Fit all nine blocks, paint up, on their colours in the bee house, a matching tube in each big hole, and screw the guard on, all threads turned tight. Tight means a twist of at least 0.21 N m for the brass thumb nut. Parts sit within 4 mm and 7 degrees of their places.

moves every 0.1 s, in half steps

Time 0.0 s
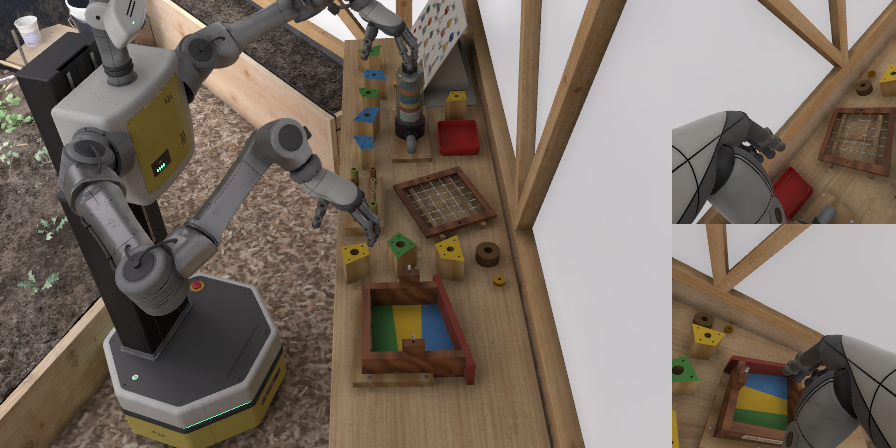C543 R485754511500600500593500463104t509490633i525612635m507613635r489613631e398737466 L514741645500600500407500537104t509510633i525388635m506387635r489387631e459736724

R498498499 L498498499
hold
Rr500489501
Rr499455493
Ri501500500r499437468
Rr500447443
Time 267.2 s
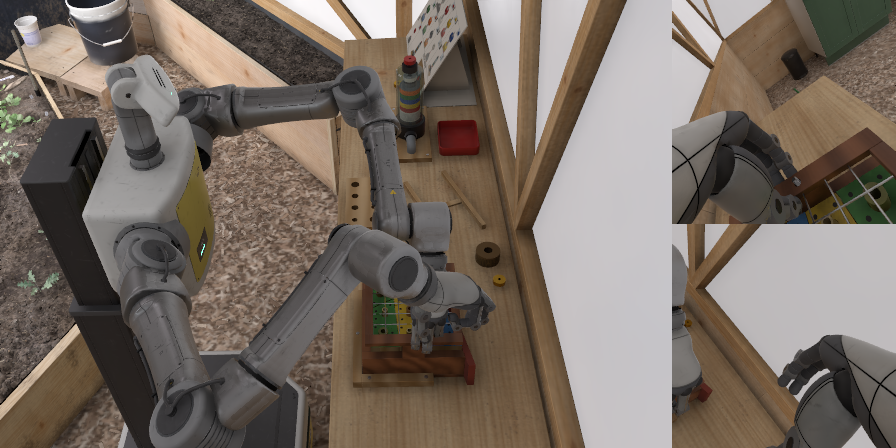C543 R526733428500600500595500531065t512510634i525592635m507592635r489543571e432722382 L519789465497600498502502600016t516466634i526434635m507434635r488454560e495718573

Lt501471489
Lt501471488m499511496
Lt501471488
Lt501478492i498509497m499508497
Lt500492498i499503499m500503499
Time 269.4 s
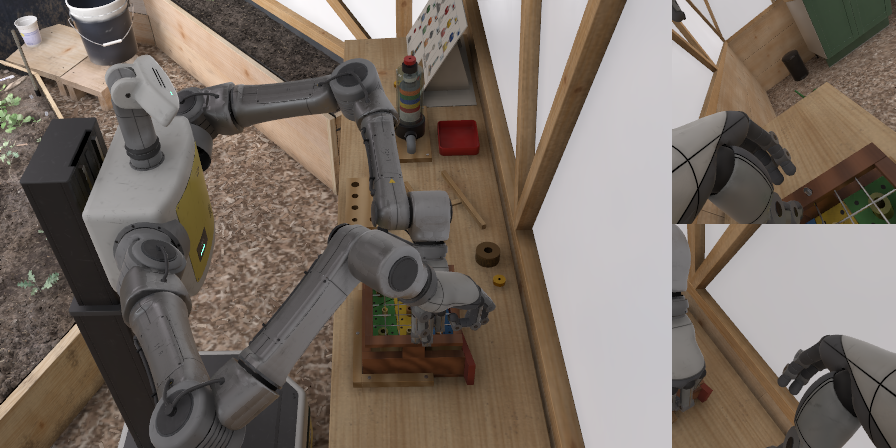C543 R526733428500600500595500531065t512510634i525592635m507592635r489543571e432722382 L518781465497600499502502600026t515471634i526428635m507428635r489457571e494714573

hold
L499498502
L499494502t500502500i500498501m500498500
L497474505t499505500i500495501m500494500
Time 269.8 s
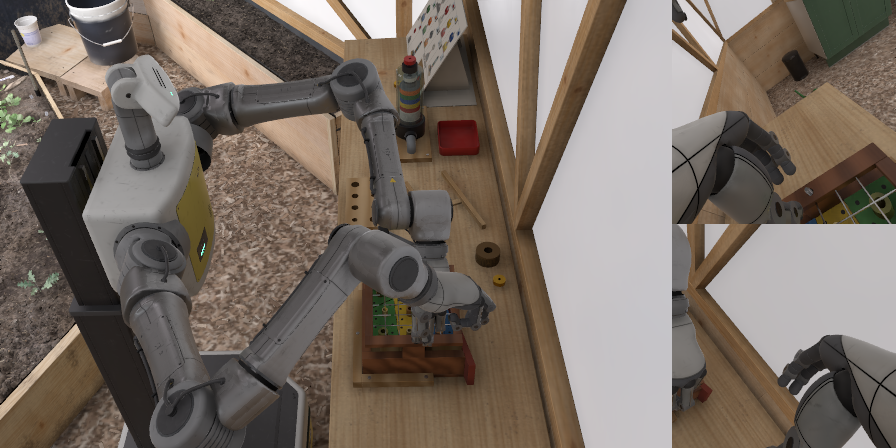C543 R526733428500600500595500531065t512510634i525592635m507592635r489543571e432722382 L519781465497600499503502600028t515472634i526427636m507427635r489457571e494714573

L496456514500496500500t499507500i500493500m500492500
L498450536500490500500
L499454563500482500500e491446555
L501464591500472500500e483434580
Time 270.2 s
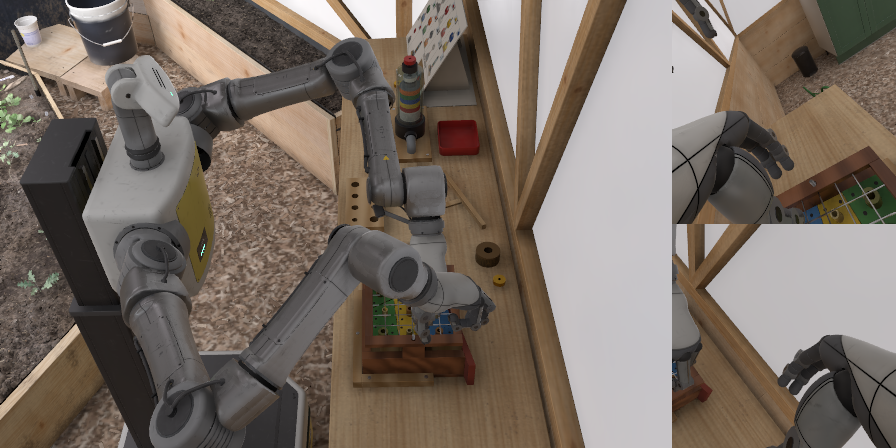C543 R526733428500600501595500531065t512510634i525592635m507592635r489543571e432722382 L519771474498600498493502600041t514478634i526421635m507420635r489457571e492706580

L501472614502464499500e475430595
L501476627502460501500e467432601
L502476630502460501500e460434599
L502478630502458501500e453444599
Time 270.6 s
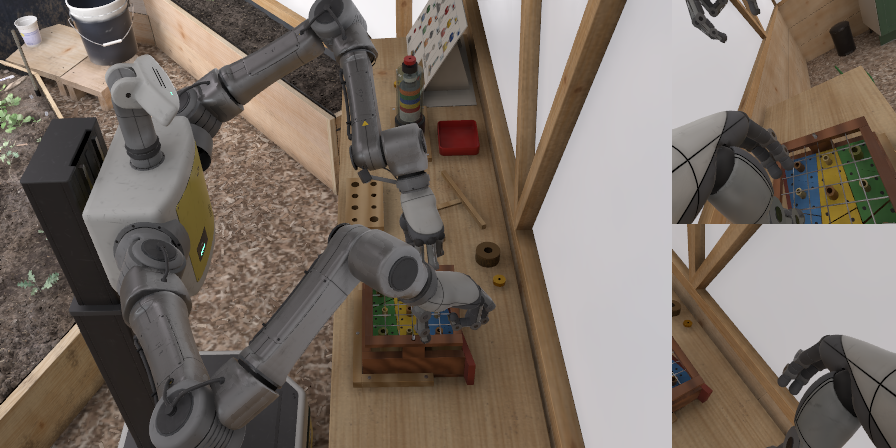C543 R526733428500600501595500531065t512510634i525592635m507592635r489543571e432722382 L519766500498600498465501594041t514478634i526421635m507420635r489457571e485690602

L502478630502458501500e451458597
L502478630502458501500e450472600
L503478632502458501500e447482598
L503478632502458501500e444490595
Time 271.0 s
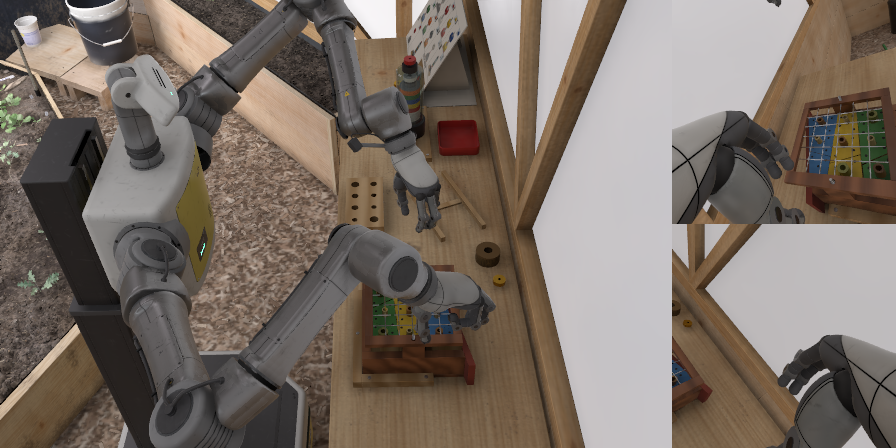C543 R526733428500600501595500531065t512510634i525592635m507592635r489543571e432722382 L520762527498600498438500579041t514478634i526421635m507420635r489457571e474683623

L503478632502458499500e439494592
L503478632502458499500e437498587
L503478632502458501500e435502579
L504478632504458501500e434504573
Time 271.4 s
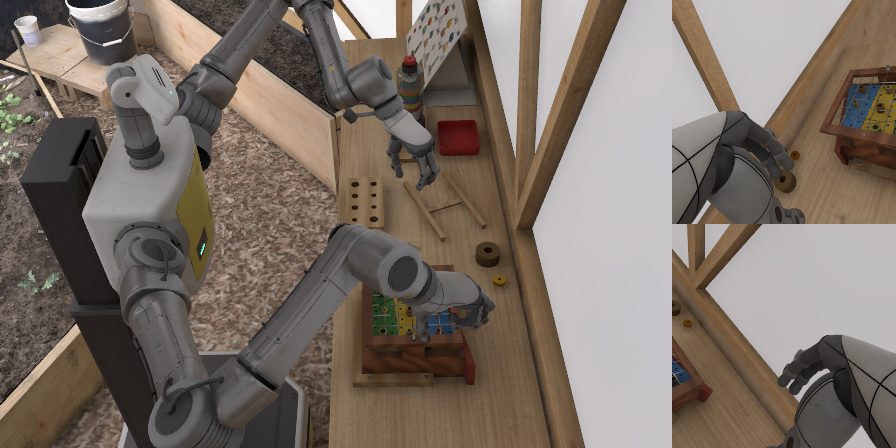C543 R526733428500600501595500531065t512510634i525592635m507592635r489543571e432722382 L520757554498600498418500557041t514478634i526420635m507420635r489457571e459682643

L504478632504458501500e432508567
L504478632504458501500e431512563
L505478634502458501500e432516559
L505480634502458501500e436518552
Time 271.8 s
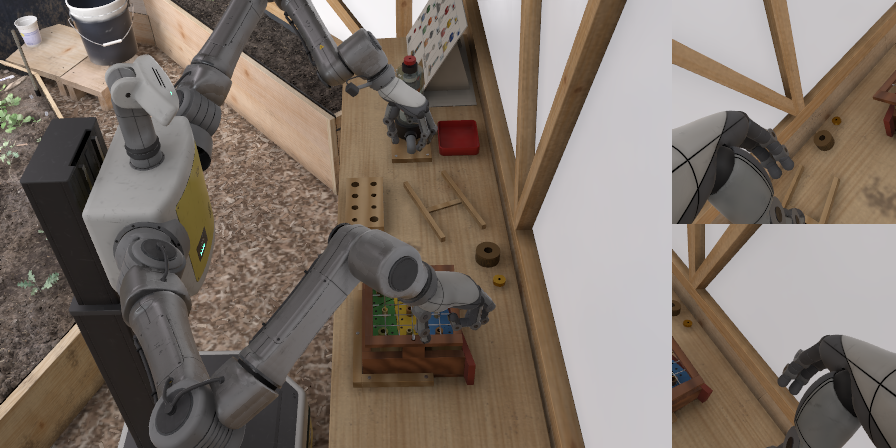C543 R526733428500600501595500531065t512510634i525592635m507592635r489543571e432722382 L521754578499600498406500533041t514478634i526420635m507420635r489457571e444685657

L505482634504458501500e438520547
L503482634504458501500e443524541
L505484634504458501500e446524536
L506486636504458501500e451524531
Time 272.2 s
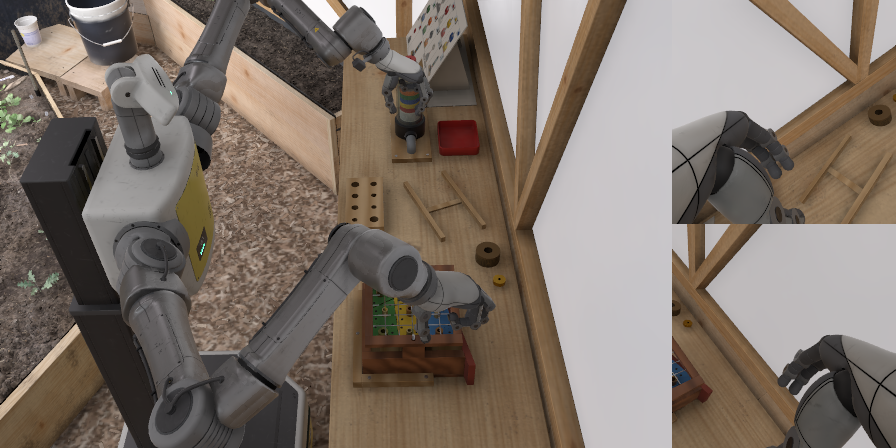C543 R526733428500600500595500531065t512510634i525592635m507592635r489543571e432722382 L522750608499600498400499500041t514478634i526420635m507420635r489457571e430690667

L503488634504458501500e458526527
L503488634502456501500e463524523
L503490634502456499500e470520517
L504490636504458501500
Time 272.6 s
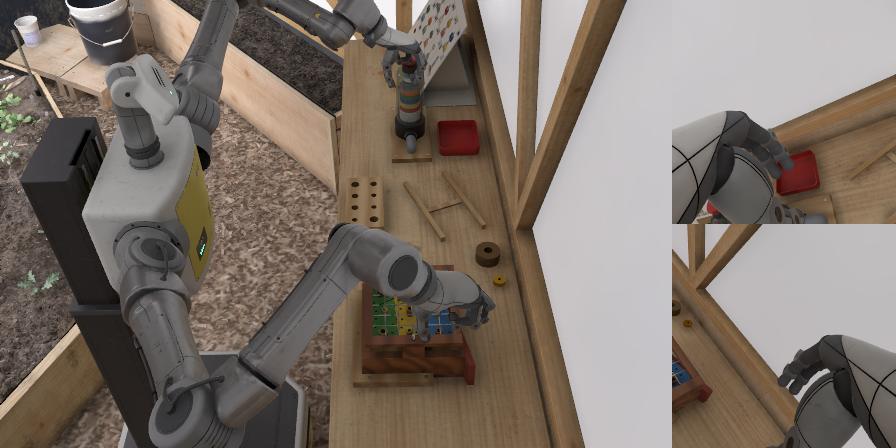C543 R526733429500600500595500531065t512510634i525592635m507592635r489543571e432722382 L523748636500600498405499470041t514478634i526420635m507420635r489457571e420696673

L504490636504458501500
L505490634502456501500
L503490634502456499500
L503490634504458499500
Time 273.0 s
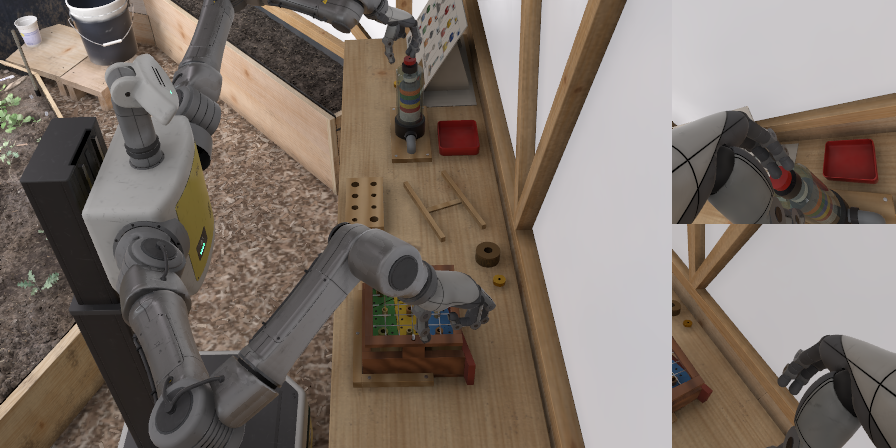C543 R526733429500600500595500531065t512510634i525592635m507592635r489543571e432722382 L524747663500600498418499443041t514478634i526420635m507420635r489457571e416700675

L503490634504458501500
L503490634504456501500
L503490634502456501500e526488490
L503490634502456501500e534484486
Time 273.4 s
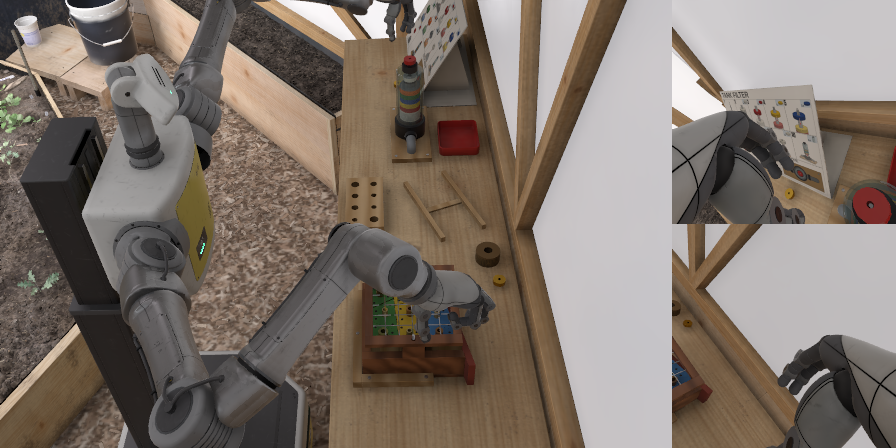C543 R526733429500600500595500531065t512510634i525592635m507592635r489543571e432722382 L525746691499600498439498421041t514478634i526420635m507420635r489457571e418700675

L504486632504458499500e544488485
L503488632504458499500e554494485
L503492628504458499500
L502500616502462501500
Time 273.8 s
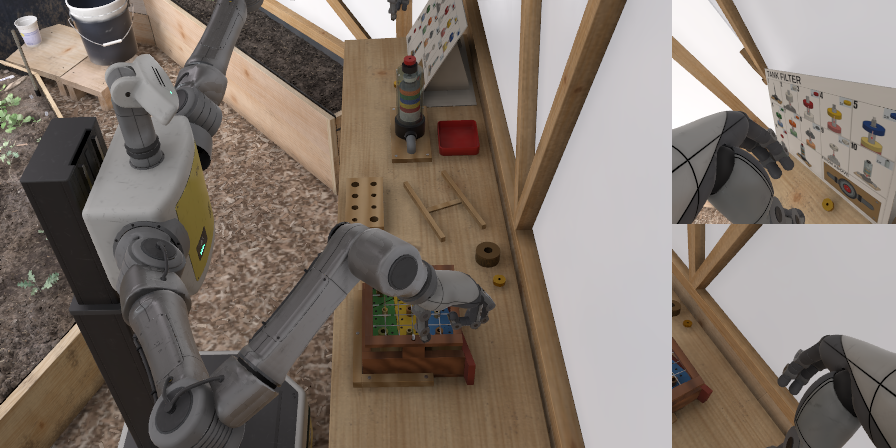C543 R526733429500600500595500531065t512510634i525592635m507592635r489543571e432722382 L525745718500600499465499406041t514478634i526420635m507420635r489457571e427699672

L502512595502468501500
L502536566504478499500
L501560541504486499500
L500572521
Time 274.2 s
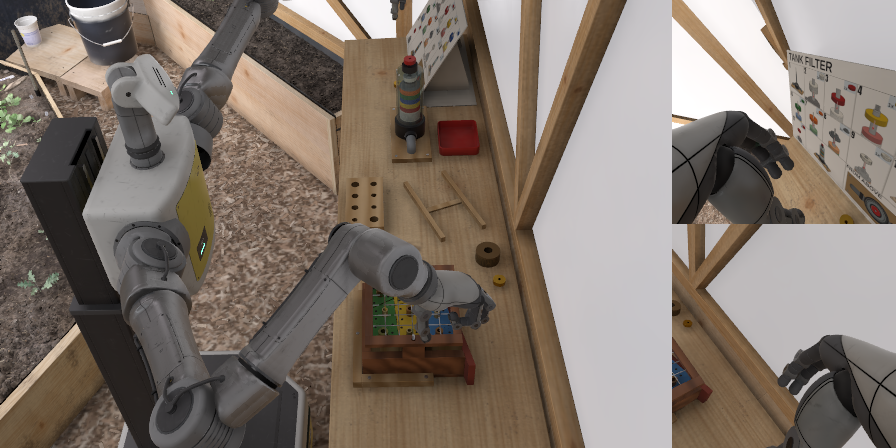C543 R526733429500600500595500531065t512510634i525592635m507592635r489543571e432722382 L526754731500600499479499402041t514478634i526420635m507420635r489457571e437701669

L498572507
L498568499
L499568496
L499566498
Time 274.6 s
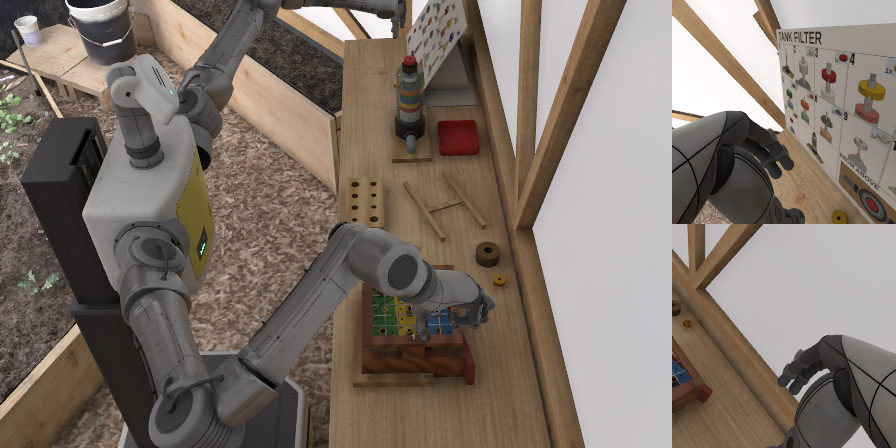C543 R526733429500600500595500531065t512510634i525592635m507592635r489543571e432722382 L526769732500600500479500402041t514478634i526420635m507420635r489457571e437706671

L499568498
L498568499
L498568499
L498566499
